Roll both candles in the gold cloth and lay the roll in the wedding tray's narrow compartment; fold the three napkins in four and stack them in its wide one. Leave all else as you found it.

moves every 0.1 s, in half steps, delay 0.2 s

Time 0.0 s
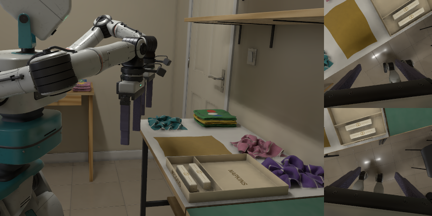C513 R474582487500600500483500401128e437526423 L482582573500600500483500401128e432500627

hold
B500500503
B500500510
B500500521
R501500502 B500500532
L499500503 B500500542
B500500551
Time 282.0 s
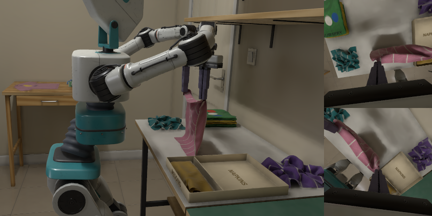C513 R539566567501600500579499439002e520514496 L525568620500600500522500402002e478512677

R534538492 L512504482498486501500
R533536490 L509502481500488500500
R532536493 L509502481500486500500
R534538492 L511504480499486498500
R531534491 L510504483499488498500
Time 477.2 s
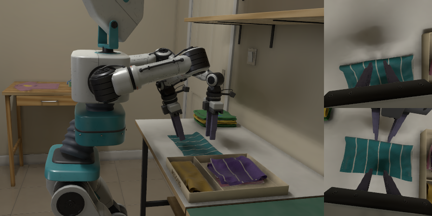C513 R523618598531595507522500402041e524525528 L557619606500600500522500402041e499534651

R504518500500492500500 L495540509498494501500
R503518501502494499500 L495534509500494500500
R502510499 L498520505500496500500
R501502497500498500500 L498508501500498500497
L500502500500500500496
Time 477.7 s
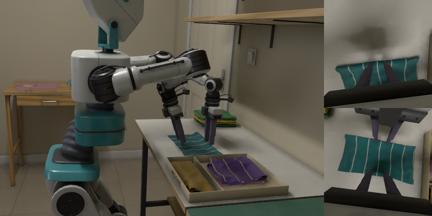C513 R523622598531595509526500404041e525528527 L556626607500600500526500403041e499538652

L500500500500500500509
R501500502
hold
hold
hold
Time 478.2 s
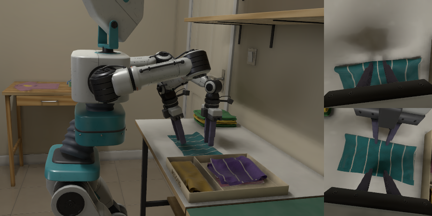C513 R524622598531595509527500404041e525528527 L556627607500600500527500404040e499539652

hold
L500504500
L500506500
L500508500
L500508500
L500508500
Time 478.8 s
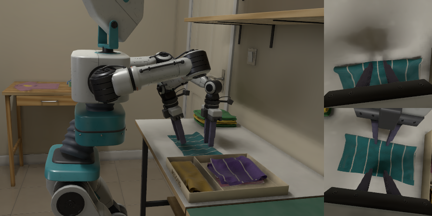C513 R524622598531595509527500404041e525528527 L556628607500600500527500404040e499539652

hold
hold
L500506500500500500495
hold
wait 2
L500506500500500500494
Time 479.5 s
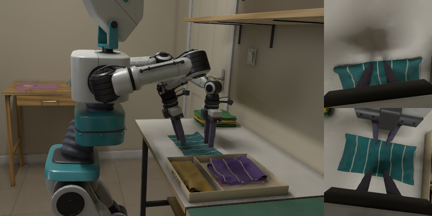C513 R523622598531595509527500404041e525528527 L556628607500600500527500404035e499539652

hold
hold
hold
L498506501498500501495
hold
hold
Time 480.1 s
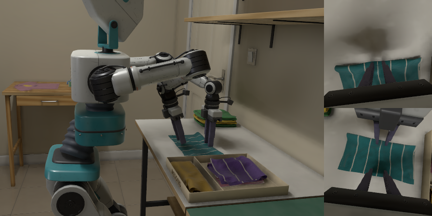C513 R523622598531595509527500404041e525528527 L556628607500600500527500404030e499539652

hold
L500506500500500500495
hold
hold
hold
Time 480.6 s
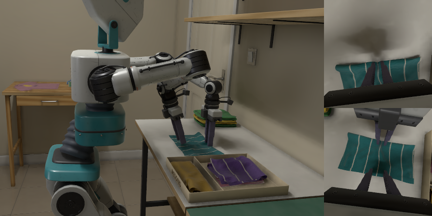C513 R523622598531595509527500404041e525528527 L556628608500600500527500404020e499539652

L499506498500502500494
hold
L499506498500500500500
hold
L497506499500500500495
hold
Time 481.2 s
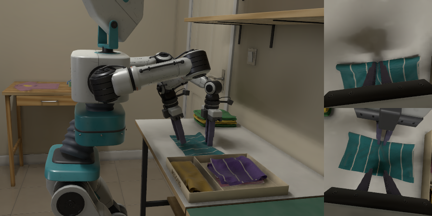C513 R523622598531595509527500404041e525528527 L556628608500600500527500404015e499539652

hold
hold
L500506500498500501497
hold
hold
hold
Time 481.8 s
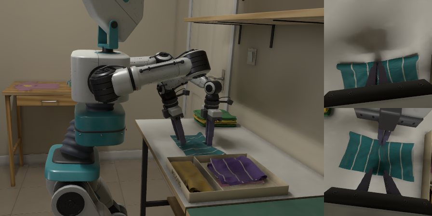C513 R523622598531595509527500404041e525528527 L556628607500600500527500404005e499539652

L498506501500500500495
hold
hold
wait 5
R500504500 L500504500
R500506500 L500502500
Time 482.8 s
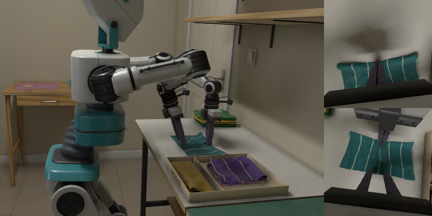C513 R523622598531595509527500404041e525528527 L556628608500600500527500404002e499539653

R500508500
R500508500 L500500500
R500506500
R500504500
hold
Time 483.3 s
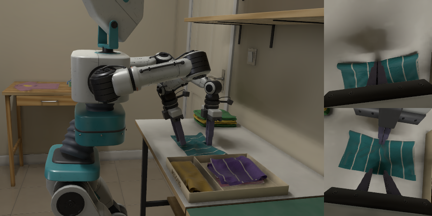C513 R523623598531595509527500404041e525528527 L556628607500600500527500404002e499539652

R500502500
hold
hold
R500506500501500497500
R499510498500498496500
R498512496500498496500
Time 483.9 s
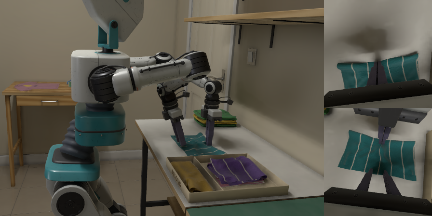C513 R524624598532594509527500404041e525529528 L556628607500600499527500404002e499539653

R501512497500498496500
hold
R500502500
hold
hold
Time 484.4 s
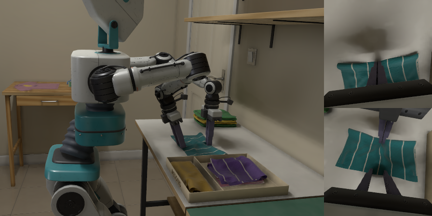C513 R524627597535593510528500404041e525530528 L556628607500600499527500404002e499539653

R500502500
R503504501
R504504500
R504504500
R503506501500500500497
R503506501500500500496
R502506499500500500509
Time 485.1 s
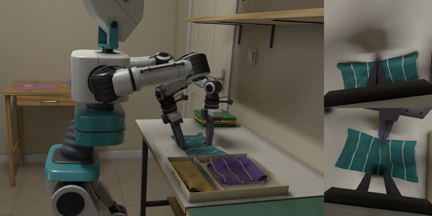C513 R524627598535593510528500404041e525530528 L556628607500600500527500404002e499539653

hold
hold
hold
R499506498500500500495 L500500500
hold
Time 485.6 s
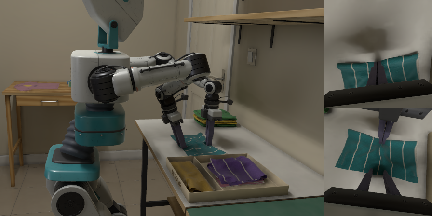C513 R524627598535593510528500404040e526530528 L556628607500600500527500404002e499539653

hold
hold
R500506500
hold
R500506500498500501495
hold
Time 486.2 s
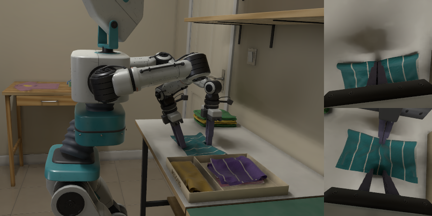C513 R524627598535593510528500404035e526530528 L556628607500600500527500404002e499539653

hold
hold
R499506498500500500495
hold
R501508497
hold
